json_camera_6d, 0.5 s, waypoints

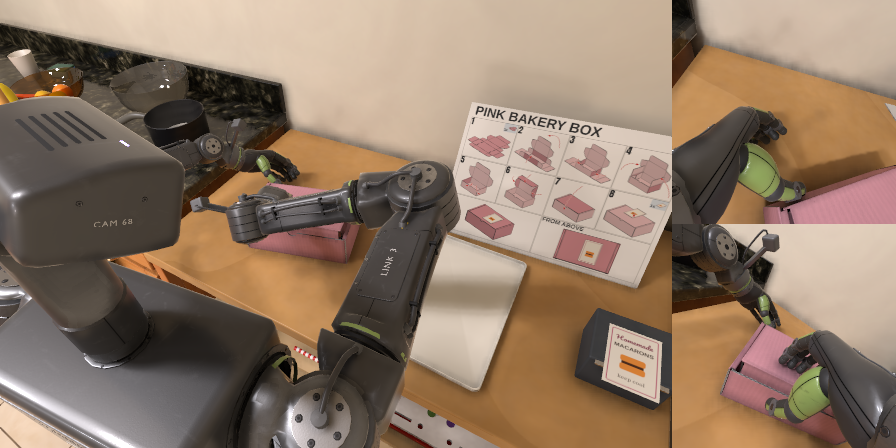R -148 -9 900, -7 45 89, 25 -85 45, 51, tips 15 13 125, 21 78 126, 4 81 126, -13 80 122, -28 77 109. L -128 -120 1092, 75 64 14, -29 51 -81, 71, tips 15 -3 124, 21 -89 125, 4 -90 125, -13 -90 121, -28 -92 108. Base. Camera 714, -7 -72 -69
{"right": {"position": [-0.148, -0.009, 0.900], "rotation": [-0.965, -0.257, 0.054, 0.253, -0.854, 0.455], "gripper": 0.051, "thumb": [0.015, 0.013, 0.125], "index": [0.021, 0.078, 0.126], "middle": [0.004, 0.081, 0.126], "ring": [-0.013, 0.080, 0.122], "little": [-0.028, 0.077, 0.109]}, "left": {"position": [-0.128, -0.120, 1.092], "rotation": [0.594, -0.566, -0.571, -0.288, 0.514, -0.808], "gripper": 0.071, "thumb": [0.015, -0.003, 0.124], "index": [0.021, -0.089, 0.125], "middle": [0.004, -0.090, 0.125], "ring": [-0.013, -0.090, 0.121], "little": [-0.028, -0.092, 0.108]}, "base": [0.000, 0.000, 0.000]}

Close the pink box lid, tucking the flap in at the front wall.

{"right": {"position": [-0.148, 0.012, 0.916], "rotation": [-0.962, -0.267, 0.055, 0.259, -0.833, 0.488], "gripper": 0.051, "thumb": [0.015, 0.014, 0.124], "index": [0.021, 0.080, 0.126], "middle": [0.004, 0.080, 0.126], "ring": [-0.013, 0.080, 0.121], "little": [-0.028, 0.082, 0.109]}, "left": {"position": [-0.128, -0.120, 1.093], "rotation": [0.594, -0.566, -0.571, -0.287, 0.514, -0.808], "gripper": 0.071, "thumb": [0.015, -0.004, 0.125], "index": [0.021, -0.089, 0.126], "middle": [0.004, -0.090, 0.125], "ring": [-0.013, -0.090, 0.122], "little": [-0.028, -0.092, 0.109]}, "base": [0.000, 0.000, 0.000]}
